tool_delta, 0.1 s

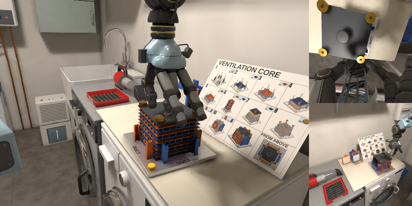R 21 204 514, 0 100 0, 56 0 -83, 38, tips 0 -35 176, 30 124 157, 0 26 178, -30 125 157. Base. Camera 402, 1 36 93, 100 -3 0

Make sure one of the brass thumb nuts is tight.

R500500502500500500496t500504499i500500500m500499500r500499500 B500500500
